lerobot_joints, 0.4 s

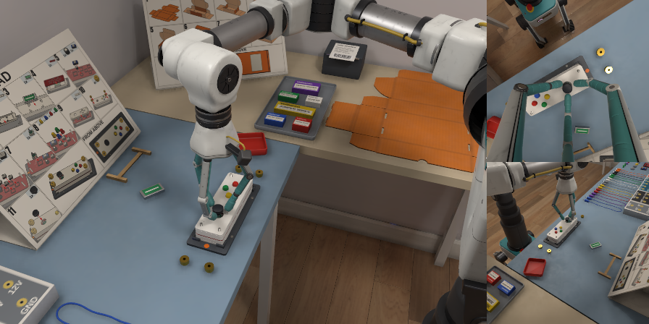R joints 100 26 -93 99 -87 88 -141, 494 5 857, 0 1 -100, 83 55 0, 27, tips 0 -20 200, 18 10 199, -17 10 199. Torso joints 255. Base. Camera 197 564 1470, 31 -72 -62, -92 -40 1
{"j1.pos": 100.1, "j2.pos": 26.2, "j3.pos": -92.7, "j4.pos": 98.8, "j5.pos": -87.5, "j6.pos": 88.0, "j7.pos": -141.1, "grip.pos": 16, "thumb_x.pos": 0.0, "thumb_y.pos": -19.5, "thumb_z.pos": 199.6, "index_x.pos": 17.9, "index_y.pos": 9.9, "index_z.pos": 199.1, "middle_x.pos": -17.3, "middle_y.pos": 10.0, "middle_z.pos": 199.2, "t1.pos": 255.1, "forward.pos": 0.0, "left.pos": 0.0, "turn_left.pos": 0.0}

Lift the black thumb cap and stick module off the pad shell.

{"j1.pos": 100.1, "j2.pos": 26.1, "j3.pos": -92.9, "j4.pos": 98.9, "j5.pos": -87.9, "j6.pos": 88.0, "j7.pos": -141.2, "grip.pos": 1, "thumb_x.pos": 0.0, "thumb_y.pos": -4.8, "thumb_z.pos": 195.0, "index_x.pos": 0.8, "index_y.pos": 0.0, "index_z.pos": 193.4, "middle_x.pos": 0.2, "middle_y.pos": -0.1, "middle_z.pos": 193.7, "t1.pos": 255.2, "forward.pos": 0.0, "left.pos": 0.1, "turn_left.pos": 0.0}
